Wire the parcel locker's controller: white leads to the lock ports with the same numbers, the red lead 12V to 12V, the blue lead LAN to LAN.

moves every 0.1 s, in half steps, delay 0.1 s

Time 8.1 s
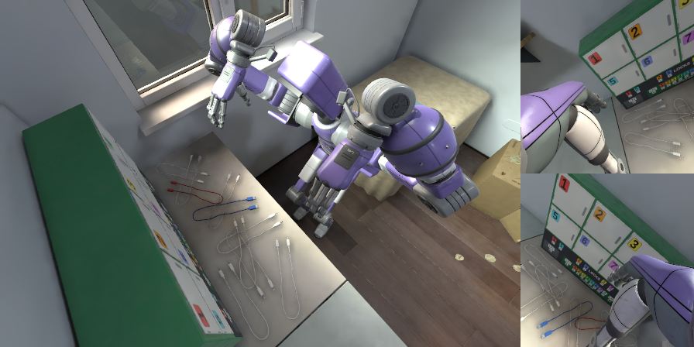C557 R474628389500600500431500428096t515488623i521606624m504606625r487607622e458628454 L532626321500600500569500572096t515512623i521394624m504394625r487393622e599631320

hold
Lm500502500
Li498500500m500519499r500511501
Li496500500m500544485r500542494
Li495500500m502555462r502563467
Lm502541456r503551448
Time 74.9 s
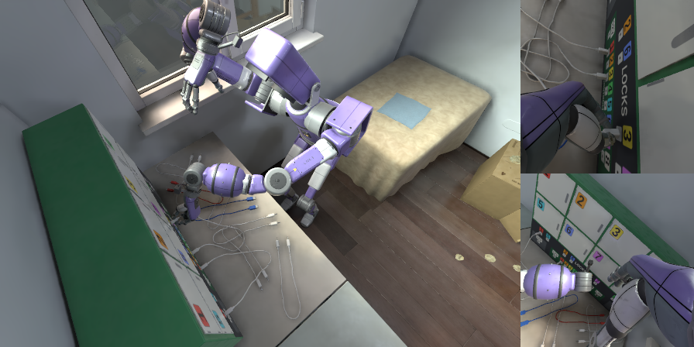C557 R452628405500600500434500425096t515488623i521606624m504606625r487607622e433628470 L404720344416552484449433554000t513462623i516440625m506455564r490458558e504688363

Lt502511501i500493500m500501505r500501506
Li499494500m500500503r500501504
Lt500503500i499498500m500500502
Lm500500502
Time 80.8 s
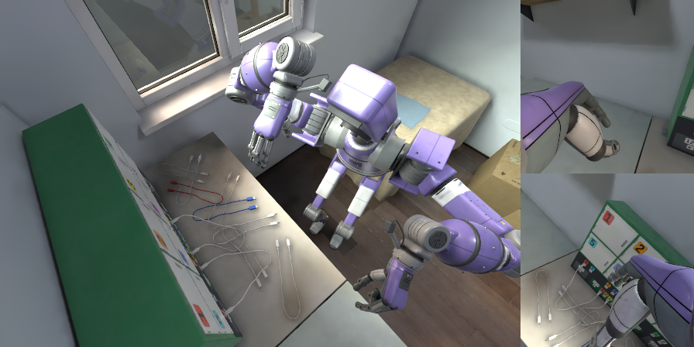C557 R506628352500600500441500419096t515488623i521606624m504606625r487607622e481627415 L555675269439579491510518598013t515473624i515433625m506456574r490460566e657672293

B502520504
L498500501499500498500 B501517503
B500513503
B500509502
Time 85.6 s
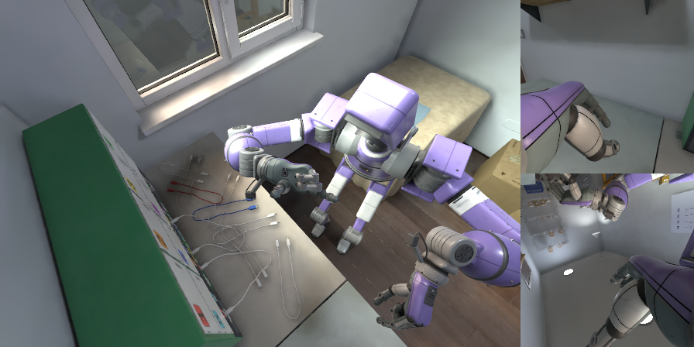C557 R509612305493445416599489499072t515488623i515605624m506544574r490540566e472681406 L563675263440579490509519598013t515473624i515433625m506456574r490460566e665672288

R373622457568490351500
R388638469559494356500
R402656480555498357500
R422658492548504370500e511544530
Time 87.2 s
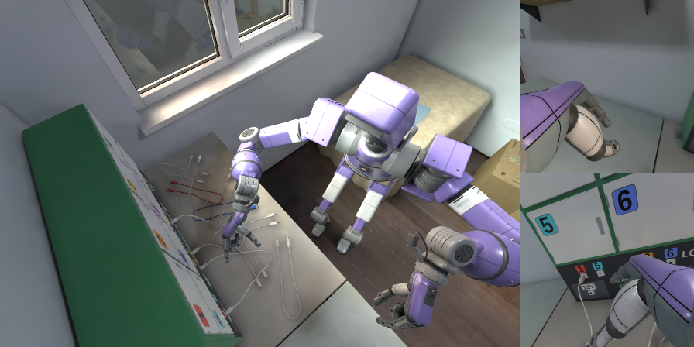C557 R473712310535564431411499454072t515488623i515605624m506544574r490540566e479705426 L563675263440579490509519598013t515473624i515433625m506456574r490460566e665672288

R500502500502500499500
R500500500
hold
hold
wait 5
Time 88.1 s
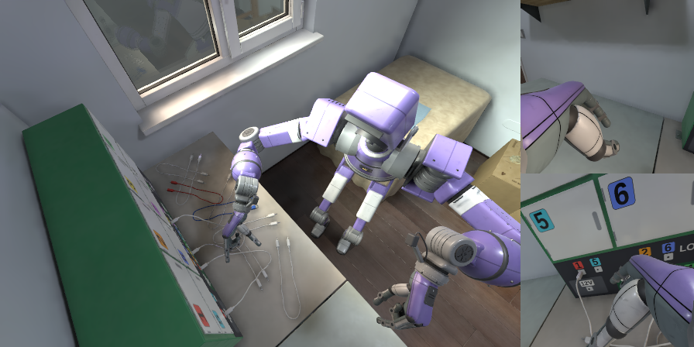C557 R473712310535564432411500454072t515488623i515605624m506544574r490540566e479705426 L563675263440579490509519598013t515473624i515433625m506456574r490460566e665672288

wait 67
R503510496t500505502i500489502
R507524492500502500500t500510502i500484502
R510542488t500511501i500484501
R513554486500504500500t500512500i500489500
R512560487t500510500i500489500
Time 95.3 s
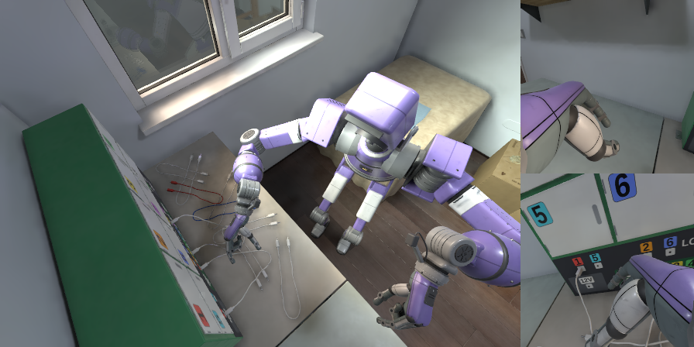C557 R474717309535564432411500455055t515497625i515590626m506544574r490540566e480708425 L563675263440579490509519598013t515473624i515433625m506456574r490460566e665672288

R510560488500504500500t500511500i500488500
R505548493t500511500i500489500
R503534496t500510500i500488500
R500518500t500510500i500489500
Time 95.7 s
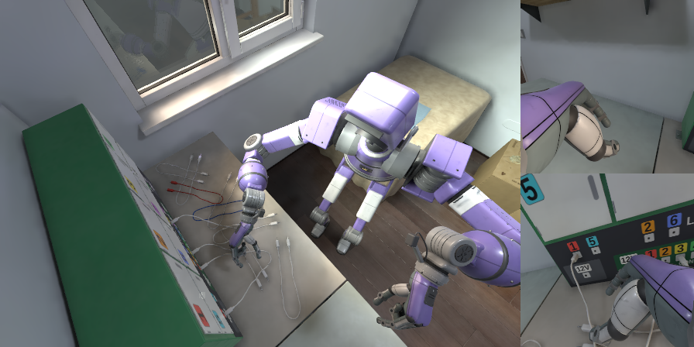C557 R476729306533564431410500457035t515510625i515576626m506544574r490540566e484715424 L563675263440579490509519598013t515473624i515433625m506456574r490460566e665672288

Rt500509500i500494500
Rt500510500i500496500
Rt500502499i500495499
Rt501515496i502482494m500500498r500500498
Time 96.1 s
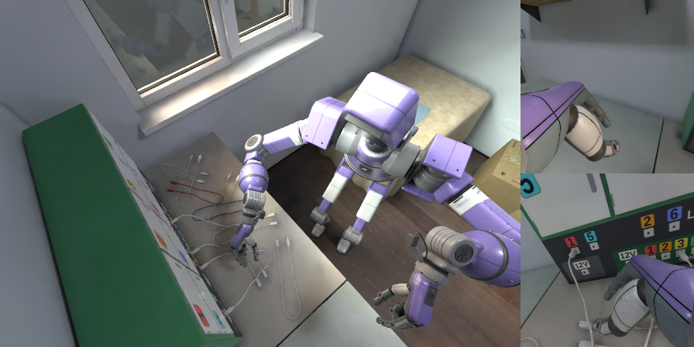C557 R476731306533564431410500457019t515522625i515567626m506544574r490540566e485716424 L563675263440579490509519598013t515473624i515433625m506456574r490460566e665672288

R501500497t500504500i499500500m500499500r500499500
R505500488t500508499i501495499m500500499r500500499
R511502478500498500500t501516496i502489496m500500497r500500498
R518502464t499498501i499506501m500500501r500500501e502510465
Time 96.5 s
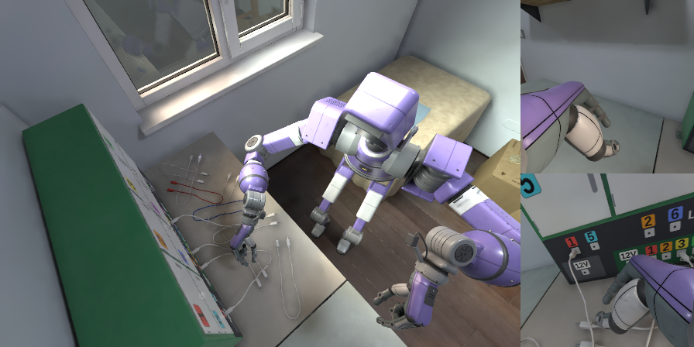C557 R476731305533564431410500457007t516530624i516560624m506543574r490540565e485716423 L563675263440579490509519598013t515473624i515433625m506456574r490460566e665672288

R523504452500498500500m500500502
R526506449500496500500
R526512449500496500500
R519528461498496501500
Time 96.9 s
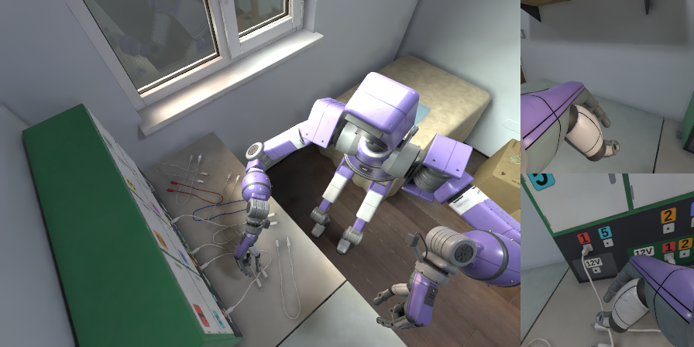C557 R481732296535564432411500455010t515529624i515564625m506544574r490540566e486719414 L563675263440579490509519598013t515473624i515433625m506456574r490460566e665672288

R511544477
R503550496
R498546505
R494538510
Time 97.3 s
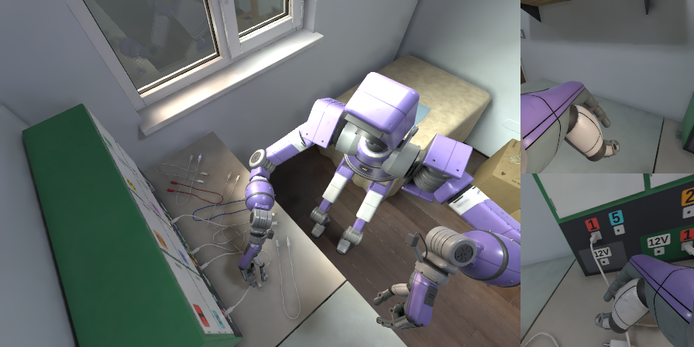C557 R484741291536564432412500453012t515528625i515565625m506544575r490540566e490724410 L563675263440579490509519598013t515473624i515433625m506456574r490460566e665672288

R495530507
R496522506
R498516505
hold
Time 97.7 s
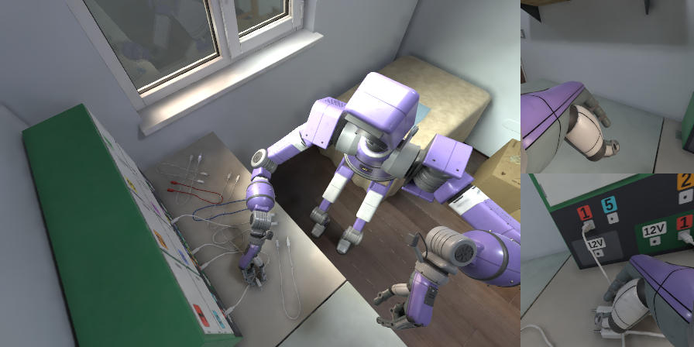C557 R483746292536564432412500453011t516528625i515565625m506544575r490540566e491726412 L563675263440579490509519598013t515473624i515433625m506456574r490460566e665672288

hold
R500502500
Rt499499500e494492501
hold
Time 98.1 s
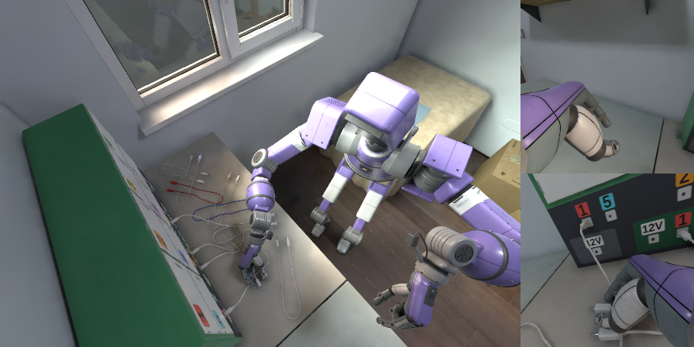C557 R483747293536564432412500453011t515528625i515566625m506544575r490540566e491726412 L563675263440579490509519598013t515473624i515433625m506456574r490460566e665672288

hold
hold
Rt500503500i500498500
Rt500505500i500495500
Rt500505500
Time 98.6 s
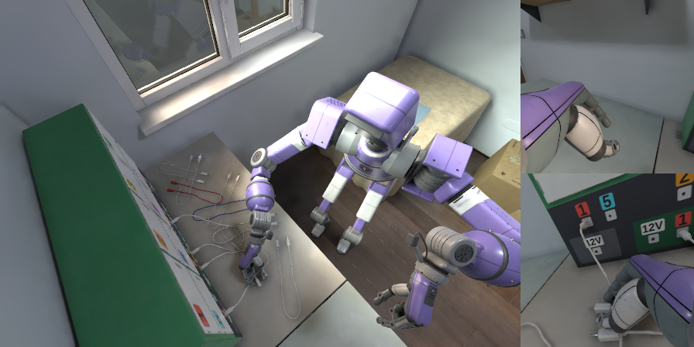C557 R483747293536564432412500453008t515530624i515564625m506544575r490540566e490725412 L563675263440579490509519598013t515473624i515433625m506456574r490460566e665672288

Rt500505500i500495500
Rt500505500i501495500
Rt500505500i501495500
Rt500501500i500498500
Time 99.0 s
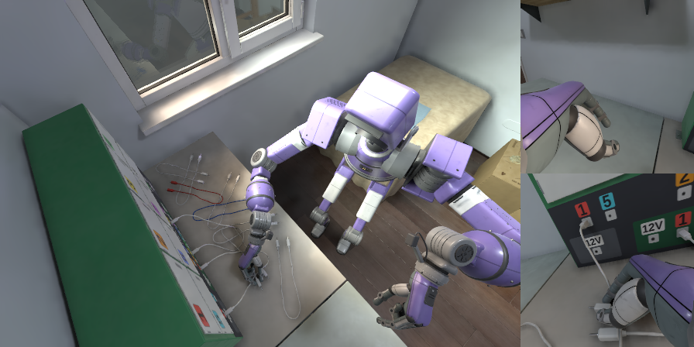C557 R483747293536564432412500453002t515535625i516560626m506544575r490540566e490725412 L563675263440579490509519598013t515473624i515433625m506456574r490460566e665672288

Rt501514495i502485495m500500498r500500499
Rt503527489i505473488m500500497r500500497
Rt504535483i507466482m500500497
Rm500500497r500500497
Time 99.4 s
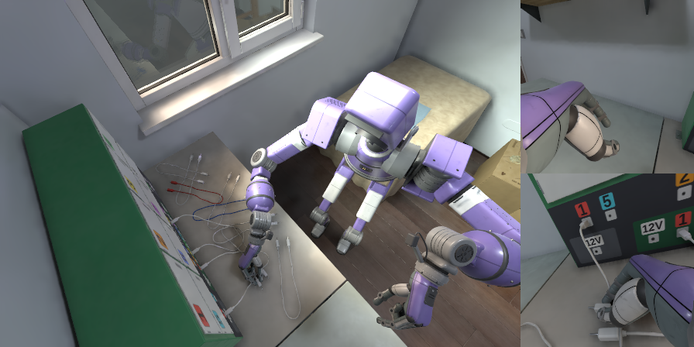C557 R483747293536564432412500453000t515537624i516558626m506544572r490540564e490725412 L563675263440579490509519598013t515473624i515433625m506456574r490460566e665672288

Rm500500497r500500497
Rm500500497
Rm500500497r500500497
hold
R500498500m500500497r500501497
R500486500
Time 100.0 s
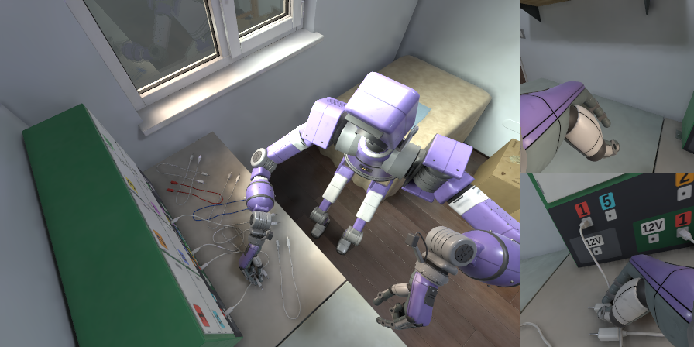C557 R483747293536564432412500453000t515537624i516558626m506544567r490540559e490725412 L563675263440579490509519598013t515473624i515433625m506456574r490460566e665672288

R500470500502502499500m500500497r500501498
R499454503501512497500
R498442505503522496500m500501497r500501499
R494434510502530495500
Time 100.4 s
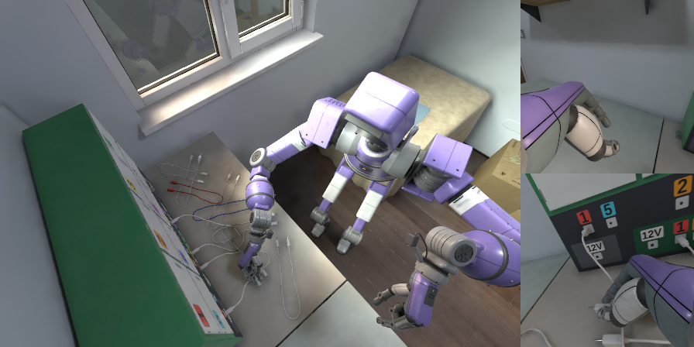C557 R482742293534564431410501456000t515537624i516558626m507544565r490541557e490724412 L563675263440579490509519598013t515473624i515433625m506456574r490460566e665672288

R486434516504534494500
R478444527503536492500r500501499
R469450536501536493500
R461462542501538493500e491492500
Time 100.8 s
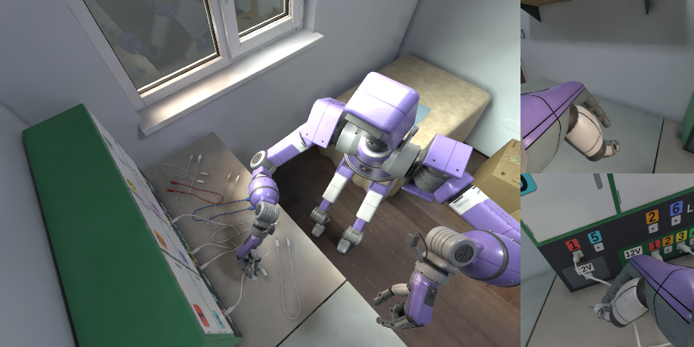C557 R479728296520564426402506479000t515537624i516558626m507545563r490542556e490724408 L563675263440579490509519598013t515473624i515433625m506456574r490460566e665672288

R458474546503538492500e490490503
R455482548501538493500
R453488549501536493500
R454492550500538491500
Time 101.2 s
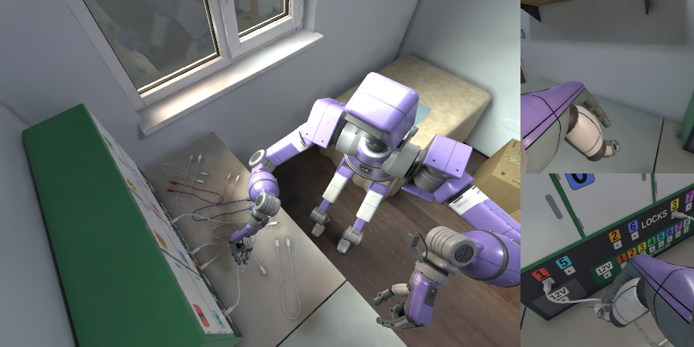C557 R468722307500564423401512509000t515537624i516558626m507545563r490543556e489723409 L563675263440579490509519598013t515473624i515433625m506456574r490460566e665672288

R453492549498538492500
R452496547499538494500e496496506
R450498548499538494500
R448504544498538492500
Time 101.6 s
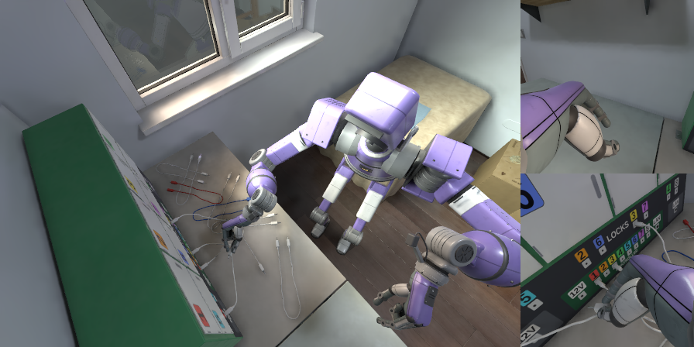C557 R458720317483563425408518536000t515537624i516558626m507545563r490543556e489722410 L563675263440579490509519598013t515473624i515433625m506456574r490460566e665672288

R447514538498536492500
R449528524497536495500
R449540510497538495500
R454548494496538493500
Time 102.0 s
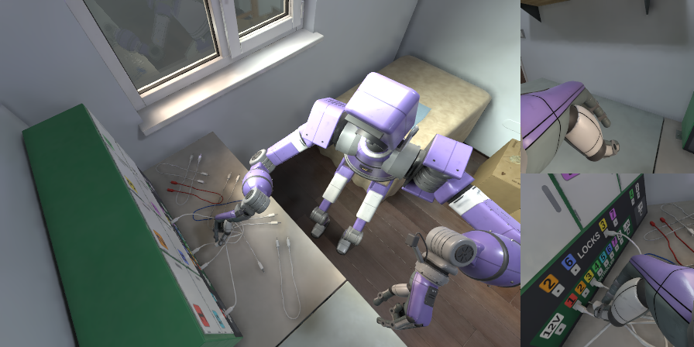C557 R447723324469563429420523556000t520536625i516557625m507545563r490543556e490724409 L563675263440579490509519598013t515473624i515433625m506456574r490460566e665672288

R459548481495536494500e513506451
R465546475495532496500e512502449
R468542476496528497500e512500449
R476534479497520499500
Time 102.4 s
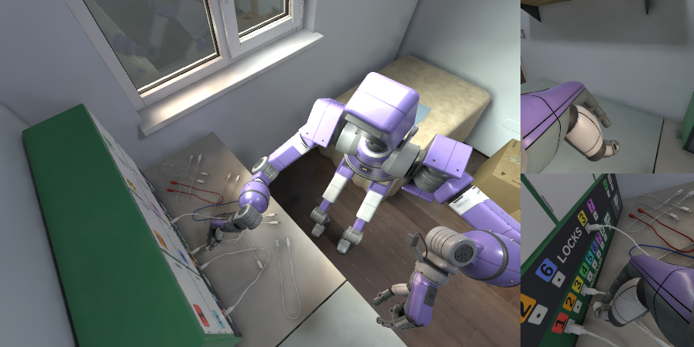C557 R437734321453563438440529575000t519536625i516557625m507545563r490543556e493725397 L563675263440579490509519598013t515473624i515433625m506456574r490460566e665672288

R480526483497512499500
R488514490
hold
hold
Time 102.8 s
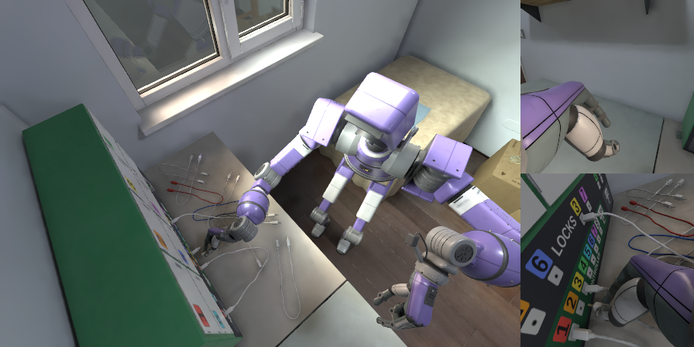C557 R433739318448562441446530579000t518536625i516557625m507545563r490543556e494725393 L563675263440579490509519598013t515473624i515433625m506456574r490460566e665672288

hold
R499500498507492505500
R495500496513484509500
R495498494514480511500
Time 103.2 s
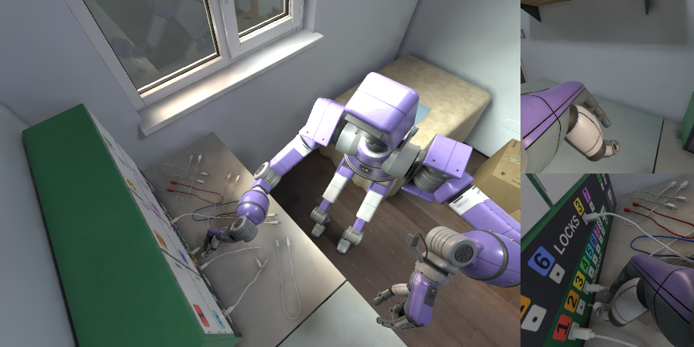C557 R433739317450563441441525577000t518536625i516557625m507545563r490543556e494725394 L563675263440579490509519598013t515473624i515433625m506456574r490460566e665672288

R495498496514482511500
R498500496508488507500
hold
hold
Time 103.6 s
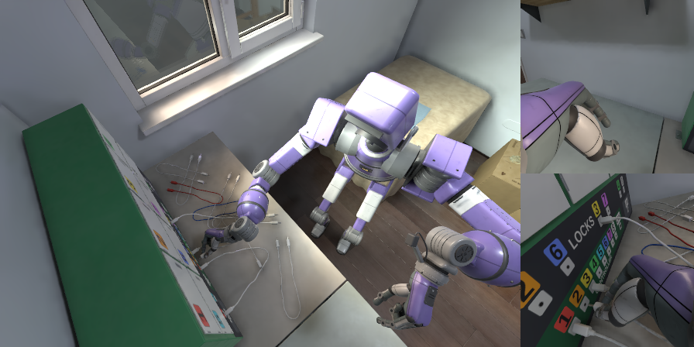C557 R432739317452564441433516573000t518536625i516557625m507545563r490543556e493724395 L563675263440579490509519598013t515473624i515433625m506456574r490460566e665672288

hold
R498498501503500492500
R497496499506500486500
R496494497507500483500
R496496497505500484500t502534483
